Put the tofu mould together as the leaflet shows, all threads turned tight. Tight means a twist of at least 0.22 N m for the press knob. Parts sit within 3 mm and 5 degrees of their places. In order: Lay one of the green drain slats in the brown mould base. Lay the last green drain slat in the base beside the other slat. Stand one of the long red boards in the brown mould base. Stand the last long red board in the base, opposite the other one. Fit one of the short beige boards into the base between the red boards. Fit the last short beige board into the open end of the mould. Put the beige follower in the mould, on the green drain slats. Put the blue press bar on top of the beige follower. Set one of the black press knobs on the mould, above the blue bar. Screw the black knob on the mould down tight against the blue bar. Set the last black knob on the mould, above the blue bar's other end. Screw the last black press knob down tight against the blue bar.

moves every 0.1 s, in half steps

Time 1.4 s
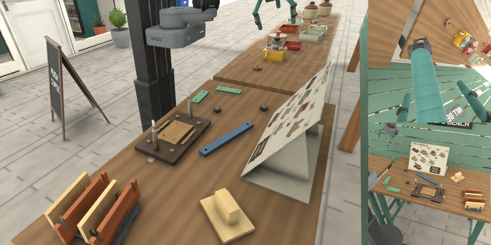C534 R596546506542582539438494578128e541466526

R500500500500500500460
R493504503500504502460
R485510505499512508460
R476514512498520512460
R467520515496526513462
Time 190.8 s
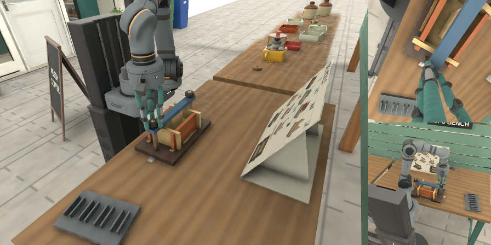C534 R472599405500600501576499565033e480513461

hold
hold
R500500500500506500500
R500500500500512500500
R500500500500516500500
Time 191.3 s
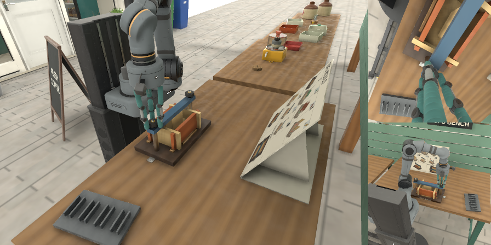C534 R472599405500600501578499563033e480513461

R500500500500518500500
hold
hold
R500500500500504500527
hold
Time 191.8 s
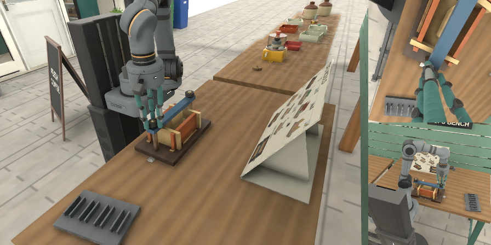C534 R472599405500600501581499558035e480513461

R500500500500504500500
hold
hold
hold
R500496500
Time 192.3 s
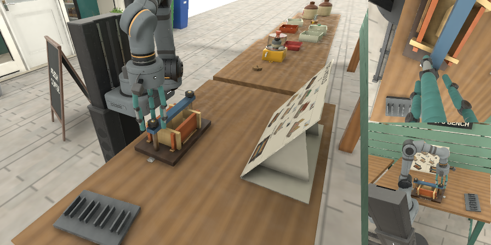C534 R472599405500600501582499557060e480513461

R500476500
R500454500
R500438500494500497500
R500430498487500494500
R500438498479500492500
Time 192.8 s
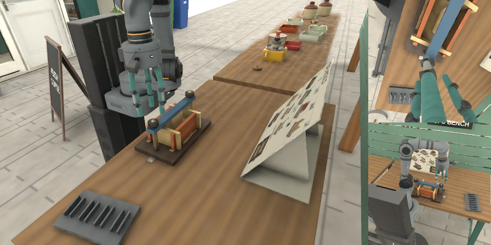C534 R473584404503600493582501557060e480512466

R501452496473500489500
R501460496472500487500
R501460496472500487500
R501460496471500489500
R501462496471500489500e518500546
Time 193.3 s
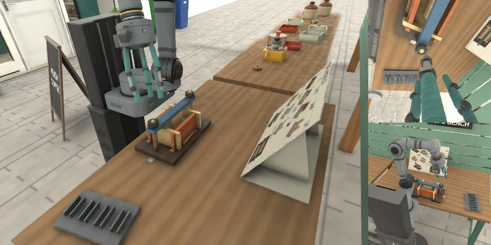C534 R473573403514593466583508556060e484512481

R500466498473500489500e514498539
R500468500477500490500e511500532
R500476498483500493500e510502524
R501484496489500496500e507500517
R500490500e502500511
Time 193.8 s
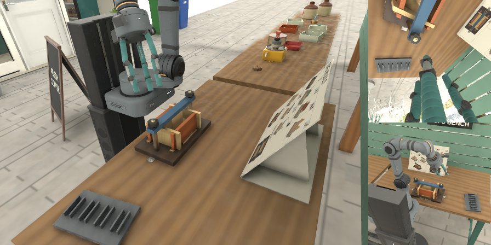C534 R473566403521585451583511555060e488512488

R500496502498500500500
hold
hold
hold
hold
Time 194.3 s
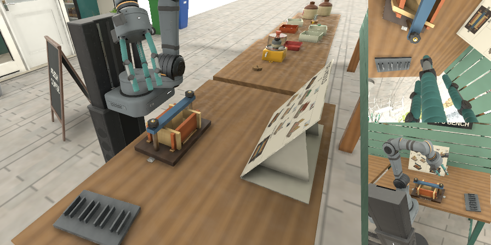C534 R473566403521584451583511554060e488512489

hold
hold
hold
hold
hold
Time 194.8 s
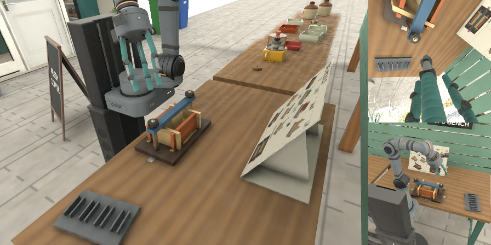C534 R473566403521584451583511554060e488512489

done
